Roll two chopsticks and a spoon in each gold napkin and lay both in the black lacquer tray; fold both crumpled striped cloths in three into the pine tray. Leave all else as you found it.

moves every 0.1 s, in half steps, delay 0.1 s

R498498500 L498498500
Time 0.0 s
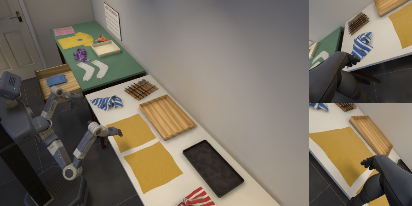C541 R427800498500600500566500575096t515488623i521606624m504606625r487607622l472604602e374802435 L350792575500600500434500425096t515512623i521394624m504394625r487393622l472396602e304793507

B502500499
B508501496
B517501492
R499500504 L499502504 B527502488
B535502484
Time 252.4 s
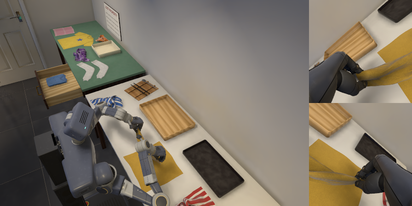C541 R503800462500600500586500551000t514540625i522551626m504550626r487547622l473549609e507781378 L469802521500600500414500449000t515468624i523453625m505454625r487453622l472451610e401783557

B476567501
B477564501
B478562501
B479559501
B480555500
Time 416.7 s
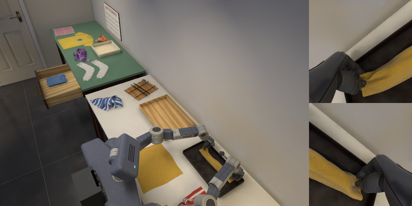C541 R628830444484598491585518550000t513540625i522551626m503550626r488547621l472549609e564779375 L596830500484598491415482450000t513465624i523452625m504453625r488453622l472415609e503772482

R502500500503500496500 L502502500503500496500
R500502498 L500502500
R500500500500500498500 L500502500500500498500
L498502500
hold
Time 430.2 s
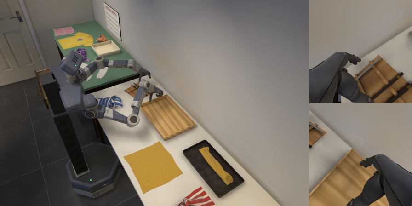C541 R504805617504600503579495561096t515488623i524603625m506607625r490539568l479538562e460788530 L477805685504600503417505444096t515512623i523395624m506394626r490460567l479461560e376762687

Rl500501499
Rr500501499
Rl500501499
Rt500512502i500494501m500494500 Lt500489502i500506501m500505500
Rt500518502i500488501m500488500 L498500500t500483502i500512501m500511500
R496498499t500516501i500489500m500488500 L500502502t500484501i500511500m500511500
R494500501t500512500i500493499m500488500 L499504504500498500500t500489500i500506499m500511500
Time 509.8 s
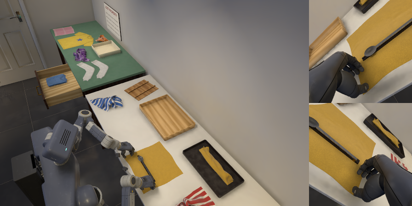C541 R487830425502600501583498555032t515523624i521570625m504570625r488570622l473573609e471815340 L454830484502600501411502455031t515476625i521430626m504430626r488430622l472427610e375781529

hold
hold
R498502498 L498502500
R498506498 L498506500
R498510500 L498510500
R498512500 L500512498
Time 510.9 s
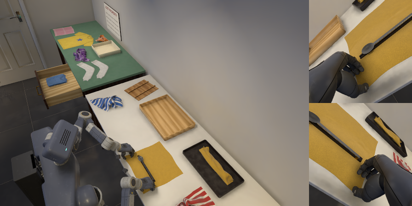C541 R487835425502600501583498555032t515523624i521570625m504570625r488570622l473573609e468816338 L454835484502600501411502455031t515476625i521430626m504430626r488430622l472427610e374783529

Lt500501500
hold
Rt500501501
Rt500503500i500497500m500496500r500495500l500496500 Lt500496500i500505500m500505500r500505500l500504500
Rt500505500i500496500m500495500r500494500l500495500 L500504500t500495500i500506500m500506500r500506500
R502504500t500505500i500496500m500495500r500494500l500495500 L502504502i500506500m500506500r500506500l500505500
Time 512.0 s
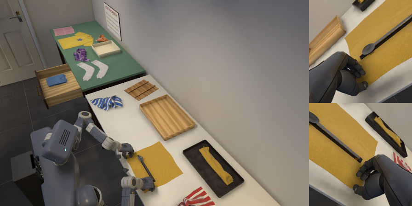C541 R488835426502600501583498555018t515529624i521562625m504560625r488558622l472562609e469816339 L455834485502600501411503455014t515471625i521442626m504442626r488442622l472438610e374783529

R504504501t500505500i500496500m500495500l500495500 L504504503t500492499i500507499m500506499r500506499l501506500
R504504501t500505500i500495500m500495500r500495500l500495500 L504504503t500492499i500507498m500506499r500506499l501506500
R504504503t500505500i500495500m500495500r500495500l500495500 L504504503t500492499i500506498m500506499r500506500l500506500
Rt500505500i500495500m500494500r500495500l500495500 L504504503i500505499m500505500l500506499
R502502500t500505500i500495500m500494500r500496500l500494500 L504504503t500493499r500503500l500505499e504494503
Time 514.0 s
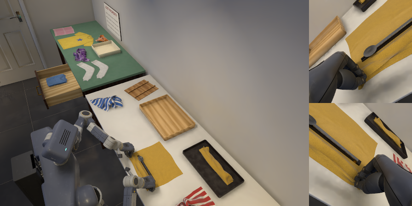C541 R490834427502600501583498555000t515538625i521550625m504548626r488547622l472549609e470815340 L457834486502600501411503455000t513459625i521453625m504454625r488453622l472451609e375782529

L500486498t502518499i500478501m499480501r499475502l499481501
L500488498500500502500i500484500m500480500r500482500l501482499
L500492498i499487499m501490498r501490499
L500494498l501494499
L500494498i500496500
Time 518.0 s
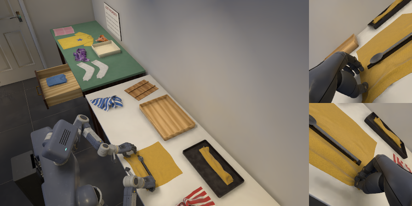C541 R491834427502600501583498555000t515538625i521550625m504548626r488547622l472549609e470815340 L459833488533593517417537458030t515474624i521429626m504429625r487428622l472427609e367790526

L486502489497500508500t499506501
L489502494497500508500t500506501
L491502494494500509500t500507501
L493504495494500513500t500507501
L496504497493500515500t500507501
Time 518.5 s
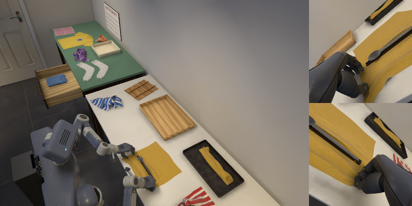C541 R491834427502600501583498555000t515538625i521550625m504548626r488547622l472549609e470815340 L456833486526596513415529456031t515475624i521429626m504429625r487428622l472427609e368789527

L498506500491500519500t500508500e521480508
L500508500488500522500
L500508498488500522500
L500508498490500523500t499507501
L498506500491500517500
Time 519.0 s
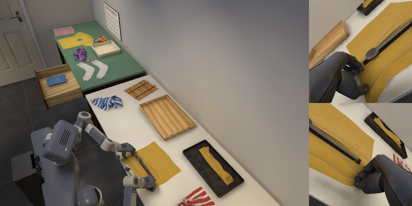C541 R491834427502600501583498555000t515538625i521550625m504548626r488547622l472549609e471815340 L456834485507600504411508454034t515478624i521429626m504429625r487428622l472427609e373784529

L498504500494500511500t499506501
L498504500497500506500
Lt499503501
hold
Lt500496500i500502500m500501500r500506499l501506500
Lt501490498i500505499m500502500r500507499
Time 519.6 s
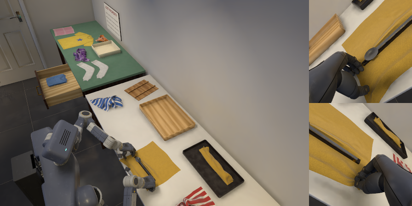C541 R491834427502600501583498555000t515538625i521550625m504548626r488547622l472549609e471815340 L455835485500600500411500454037t515481625i521429626m504429625r487428622l472427609e375782529

Lt501491498l500506500
L500498498t500495499m500502500r500503500
L498492498500498500500i500501500r500502500l500502500
L496486497t499502500
L497486495500498500500t500505501i500495501m500497500r500492500l500493500
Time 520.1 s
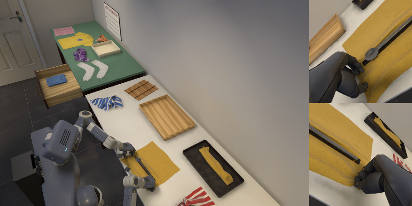C541 R491834427502600501583498555000t515538625i521550625m504548626r488547622l472549609e471815340 L455834485500600500411500454026t515473624i521434625m504432625r487436621l472434609e375782529

L495492493t500504501l500492500
L491496490500496500500e508496499
L488498488r500498500
L487498484502498500500
L483500481500498500500
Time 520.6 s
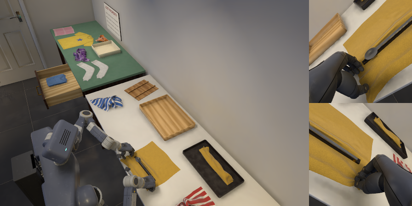C541 R491834427502600501583498555000t515538625i521550625m504548626r488547622l472549609e471815340 L453832483500600500413500452034t515478625i521429626m504429625r487428621l472426609e377781529

L483500483500496500500
L486500485
L490500488
L493502491
L495506495
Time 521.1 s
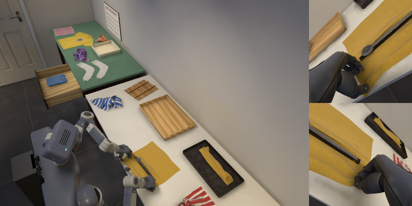C541 R491834427502600501583498555000t515538625i521550625m504548626r488547622l472549609e471815340 L450832479500600500414500450034t515478625i521429626m504429625r487428621l472426609e378783528

L497508495
L497510495
L498510498
L498508500
hold
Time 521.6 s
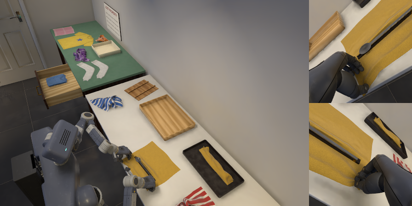C541 R491834427502600501583498555000t515538625i521550625m504548626r488547622l472549609e471815340 L449835479500600500413500450034t515478625i521429625m504429625r487428621l472426609e378785528

hold
hold
L498504500500500498500
L498504500503500496500
hold
hold
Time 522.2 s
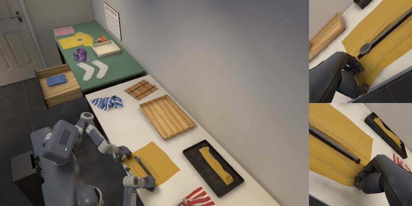C541 R491834427502600501583498555000t515538625i521550625m504548626r488547622l472549609e471815340 L449835479502600501413502450034t515477625i521429626m504429625r487428621l472426609e377785528

Lt500495500i500505500m500504500r500504500l500505500
Li500506500
Lt500494500i500506500m500505500r500505500l500505500
Lt500494500i500506500m500505500r500504500l500505500
Lt500494500i500506500m500505500r500504500l500505500
Lt500493499i500506499m500505500r500504500l500505500
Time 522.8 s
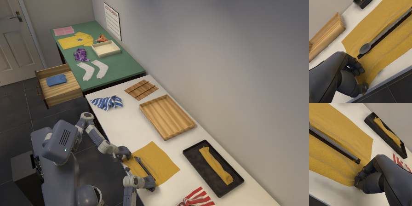C541 R491834427502600501583498555000t515538625i521550625m504548626r488547622l472549609e471815340 L449835478501600501413502450025t515475625i521436626m504434625r487434621l472433609e378785528

Lt500493499i500506499m500505500r500504500l500505500
Lt500493499i500505500m500505500r500504500l500505500
L500504500m500505500r500505500l501505500
Lt500495500i500504500m500505500r500505500l501505500
Lt501495500i500505500m500505500r500505500l500505500
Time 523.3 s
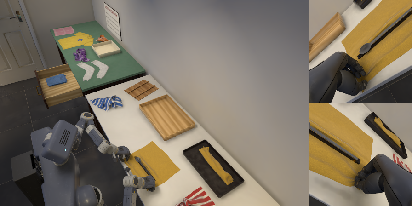C541 R491834427502600501583498555000t515538625i521550625m504548626r488547622l472549609e471815340 L449835478501600501413502450010t514468624i521444626m504442625r487440621l472441609e378785528

Lt501495500i500505500m500505500r500505500l500505500
Lt501494500i500505499m500505500r500505500l500505500
Lt500494500i500505499m500505500r500505500l500505500
Lt500493500m500505500r500505500l500504500
Lt500492500r500505500
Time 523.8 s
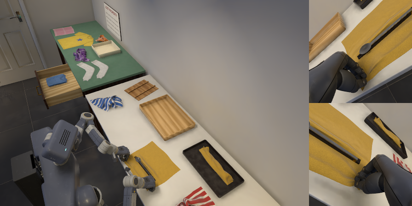C541 R491834427502600501583498555000t515538625i521550625m504548626r488547622l472549609e471815340 L449835478502600501413502450000t515463625i521451625m504450625r487448622l472449609e378785528

Lt501491499
Lt501492498
Lt501488496i499505498m500504498
Lt502484495i499507497m500505497
hold
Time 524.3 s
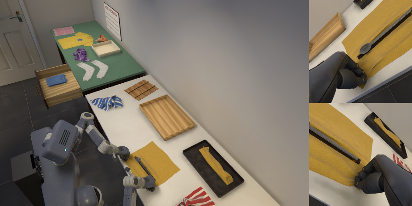C541 R491834427502600501583498555000t515538625i521550625m504548626r488547622l472549609e471815340 L449834478502600501413502450000t515460626i521452625m504451626r487453622l472451609e378785528

hold
hold
Lt502485495
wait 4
L500500502
L500496502500500502500
L500488500e505486505
L502480500500500502500
L502480500
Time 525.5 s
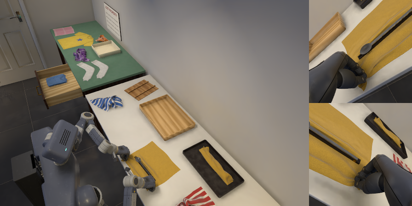C541 R491834427502600501583498555000t515538625i521550625m504548626r488547622l472549609e471815340 L449834479501600501413501450000t514457625i522451625m504452626r487453622l472451609e378784528

L500486500
L500492500
hold
Lt501500499i499499500m500497500r500496500l500496500
hold
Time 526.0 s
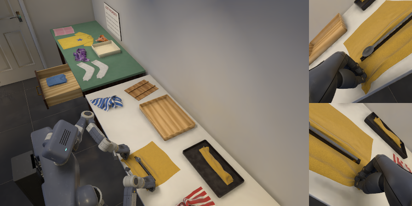C541 R491834427502600501583498555000t515538625i521550625m504548626r488547622l472549609e471815340 L450830479500600500413500450000t514457625i522451625m504453625r487453622l472451609e379782529

Lt501499499r500497500
Lt501495499i500502500m501500500
Li500503499
Li500503499
Lt501496499i499502499m500501499
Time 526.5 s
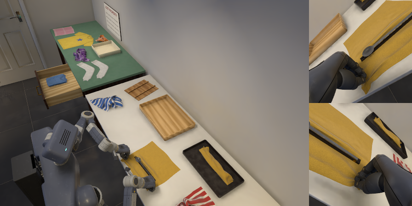C541 R491834427502600501583498555000t515538625i521550625m504548626r488547622l472549609e471815340 L450830479500600501413500450000t514458625i521449626m504450626r487449622l472447609e379782529

hold
hold
Li500502499
hold
Lt501496498
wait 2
Lt501495498
Lt501497499i500501500m499500500r500499500l500499500
Lt501506500i501493501m500492501r500491501l499492501
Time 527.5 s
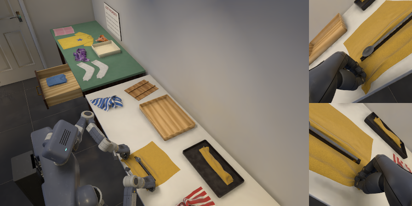C541 R491834427502600501583498555000t515538625i521550625m504548626r488547622l472549609e471815340 L450830479500600500413500450000t514457624i521449625m504450625r487449622l472447609e379782529

Lt501517501i501486501m500485501r500482501l499484501
Lt501522500i501479500m500481500r500479500l501485500
Li499484499m500486499r500486499l501486499
Li499491499m500491499
Lt500503500m500496500l500494499
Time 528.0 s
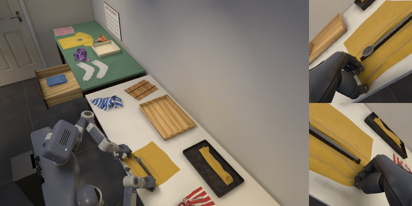C541 R491834427502600501583498555000t515538625i521550625m504548626r488547622l472549609e471815340 L450830479500600500413500450035t515478624i522428626m504430625r487427622l472428610e379782529

hold
L500500500
L502500500
L504500501
L504500499
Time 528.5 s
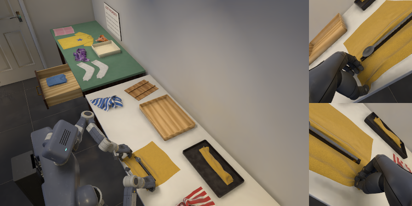C541 R491834427502600501583498555000t515538625i521550625m504548626r488547622l472549609e471815340 L450831479500600500413500450038t515480624i521426625m504427625r487426621l472424609e379782529

L504500501498500502500
L504500501
L504502501
L504502499
L504502501
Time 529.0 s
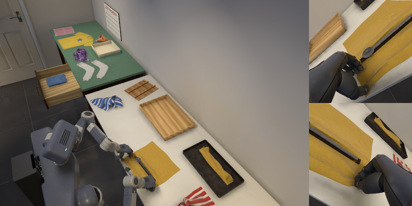C541 R491834427502600501583498555000t515538625i521550625m504548626r488547622l472549609e471815340 L451831479499600499413499450038t515480624i521426625m504427625r487426621l472424609e380783529

hold
L500502500
L500504498
L500508498
L500510500
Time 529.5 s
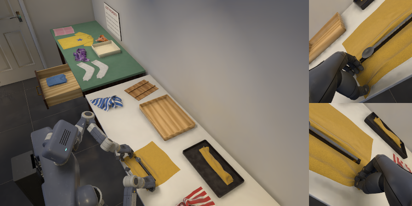C541 R491834427502600501583498555000t515538625i521550625m504548626r488547622l472549609e471815340 L452832480499600499413499450038t515480624i521426625m504427625r487426621l472424609e380783528

L500510500
L498510500
L498510498
L498506498
L500504498
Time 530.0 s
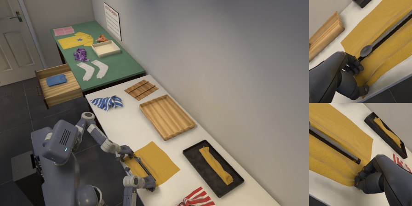C541 R491834427502600501583498555000t515538625i521550625m504548626r488547622l472549609e471815340 L452835480500600500413499450038t515480624i521427625m504427625r487426621l472424609e379785528

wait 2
L498504500t500496500i500502500m500502500r500502500l500504500
Lt500494500i500504500m500504500r500505500l500506500
Lm500505500l501506500
Lt500495500i500504500m500504500r500505500l501506500
Lt501496500i500504500m500504500r500505500l500505500
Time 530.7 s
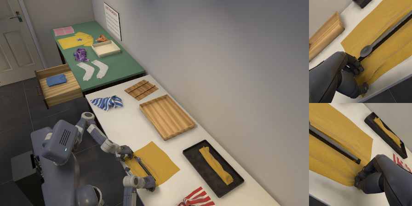C541 R491834427502600501583498555000t515538625i521550625m504548626r488547622l472549609e471815340 L452835480500600499413500450030t514476624i521430625m504432625r487431621l472430609e379785528

Lt501496500i500504500m500504500r500505500l500505500
Lt500495500i500504500m500505500r500505500l500504500
Lt500495500i500504500m500505500r500505500l500504500
Lt500495500i500504500m500505500r500505500l500504500
Lt500495500i500504500m500505500r500505500l500504500
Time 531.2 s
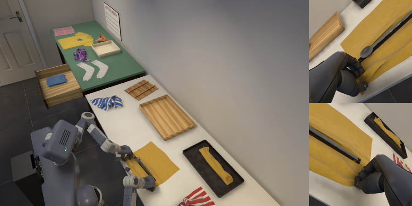C541 R491834427502600501583498555000t515538625i521550625m504548626r488547622l472549609e471815340 L452835480500600499413499450019t515471625i521436625m504438625r487439621l472437609e379785528

Lt501494500i500504500m500505500r500505500l500504500
Lt501494500i500505500m500505500r500505500l500504500
Lt501494500i500505500m500505500r500505500l500504500
Lt500493500i500505500m500505500r500505500l500504500
Lt500493499i500505500m500505500r500505500l500504500
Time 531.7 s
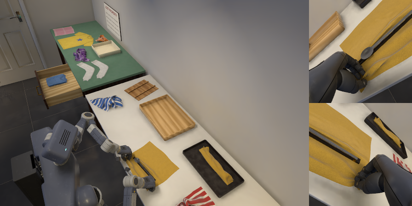C541 R491834427502600501583498555000t515538625i521550625m504548626r488547622l472549609e471815340 L452835480499600499413499450006t515465625i521443625m504446625r487447622l472444609e379785528

Lt500492499i500505500m500505500r500505500l500505500
Lt500492499i500506500m500506500r500504500l501505500
Li500506499l501504500
Lt500497499i500507498m500501499
Lt501491497i499505498m501503498
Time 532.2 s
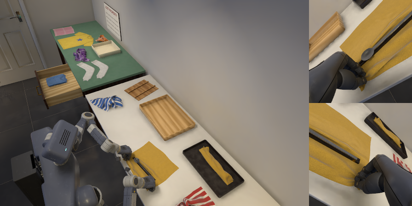C541 R491834427502600501583498555000t515538625i521550625m504548626r488547622l472549609e471815340 L452834480500600500413500450000t515461626i522448626m503451626r487453622l473451609e379785528

Lt501486496i499507498m501504498
Lt501485495i499508497m501505498
Lt501485495
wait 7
R498500500t501516494i499493497m500495497 L498502498t501483494m500506497
R500496500500502502500t502518494i499492497 L500500500500500502500t501481493i498510496
R502490502497502504500 L502494500497500504500
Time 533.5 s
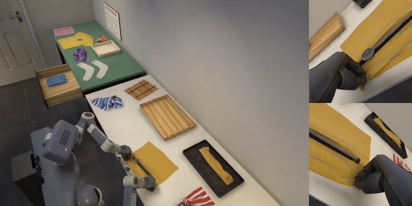C541 R491834427502600501584498555000t515539625i521550626m504548626r488547622l472549609e471815340 L452834480499600500413499450000t515461625i522448626m504450626r487453622l473451609e379785528

R502484502497502506500 L502488502497500506500
R504480503497502506500i500490496 L502484502497500508500t502481493
R504480503495502507500 L504480503497500508500e511482504
R505480505494500509500t502517494 L506482503497500508500e511482504
R507482505494500509500i499494498 L507486505495500507500e508488501
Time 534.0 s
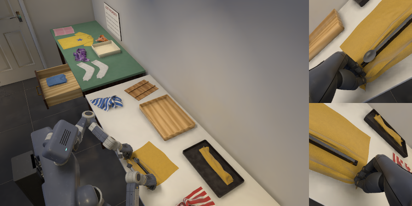C541 R492830428496600497584505553000t515542625i522547625m503548626r488547622l472549609e475813344 L453831481493600497414493450000t515460625i521447626m504450626r487453622l473451609e381782529

R509486508492500511500 L509488508494500509500e510488502
R512488510492500513500 L512488510494500511500
R518488513489500514500i498492497 L518488513491500515500
R522490516489500518500 L522490516489500518500
R524490516488500520500 L524490516488500520500
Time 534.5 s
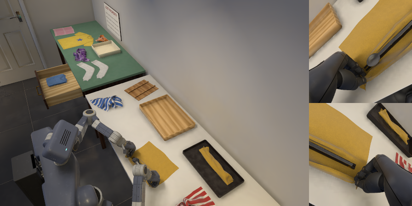C541 R495826431483598489583520552000t515542625i522549625m503548626r488547622l472549609e483807352 L457828483482598490415479451000t515460625i521447626m504450626r487453622l473451609e384779529

R526490517488500520500t502516494 L526490517488500520500
R524490516489500518500 L524490514489500518500
R520492514489500516500 L520492514491500515500
R514494511492500511500 L514496511494500511500
R507496507495500507500 L509498508495500507500
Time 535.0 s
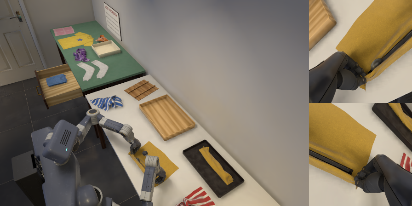C541 R501824435466592479578540549000t515542625i521549625m503548626r488547622l472549609e489800361 L463825487466592480421461454000t515460625i521447626m504450626r487453622l473451609e392776528

R504498503 L504498503
hold
hold
hold
hold
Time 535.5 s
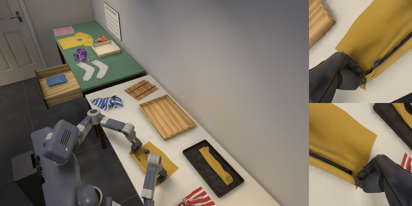C541 R502824436464591477577542548000t515542625i521549625m503548626r488547622l472549609e490798364 L463825488464591479421458455000t515460625i521447626m504450626r487453622l473451609e394776527

hold
hold
hold
hold
R500500500500500502500 L502500502500500502500
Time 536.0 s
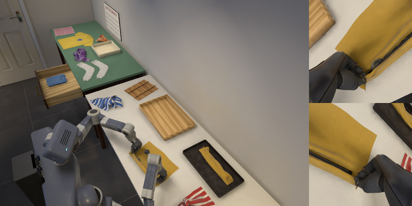C541 R502824436464591477577542548000t515542625i521549625m503548626r488547622l472549609e490798364 L464825488464591479421458455000t515460625i521447626m504450626r487453622l473451609e394776527

R506502503497500504500 L507502505499500504500
R511504508495502507500 L515502509497500508500e519492495
R514506511494502509500 L518504513494500509500e521492494
R518508511494502509500 L522506516494500509500
R520508512494502509500 L522506516494500509500
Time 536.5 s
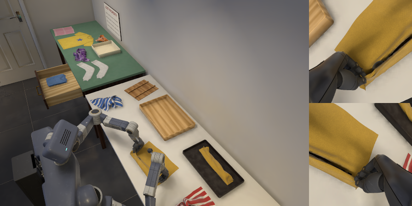C541 R505825438459587475574549546000t515542625i521549625m503548626r488547622l472549609e491797367 L467826490458588476424452456000t515460625i521447626m504450626r487453622l473451609e397775526

R516508511495500507500 L520506514494500509500
R513508508497500506500 L518506513497500508500
R511508508497500504500 L516506511497500504500
R509510506497502504500 L515508509498500502500
R507510507 L513510508500500502500
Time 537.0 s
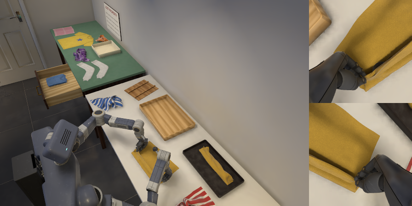C541 R509828440453583471572555543000t515542625i521549625m503548626r488547622l472549609e492794372 L472828494453584472428445458000t515460625i521447626m504450626r487453622l473451609e403775524

R507512507500500502500 L511510508500500502500
R507512505 L511510508500500502500
R506510503500500502500 L509508506500500502500
R504508503 L506506503
L504504503
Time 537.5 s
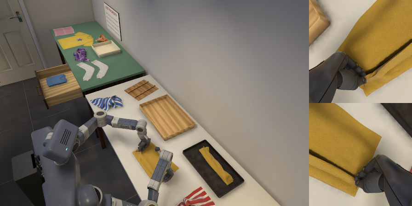C541 R511831442451582471570557542000t515542625i521549625m503548626r488547622l472549609e492794374 L476831496451582472429443459000t515460625i521447626m504450626r487453622l473451609e406776522

L502502500500500500500
R498500500
hold
hold
hold
R500500498503500496500 L498498500501500496500
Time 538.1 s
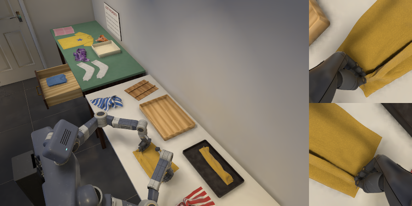C541 R511831442451582471570557542000t515542625i521549625m503548626r488547622l472549609e492794375 L476831496450582472429443459000t515460625i521447626m504450626r487453622l473451609e406776522

R502500500505498493500e502500490 L498500500504500490500
R502502502508498487500 L500502500509500485500e482500509
R504502503511498482500 L502504502511500482500
R504504503512500480500 L502502502512500480500
R504504503512500480500 L502504502512500480500
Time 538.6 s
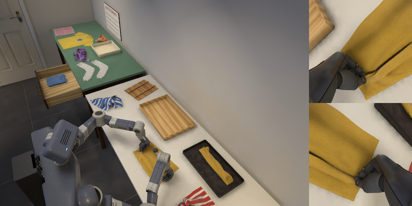C541 R513832443461589476575546547000t515542625i521549625m503548626r488547622l472549609e491796371 L477832497461589477423454456000t515460625i521447626m504450626r487453622l473451609e403777524

R504504503511498484500 L502502500509500483500
R502502502508498489500 L500502500506500489500
hold
hold
hold
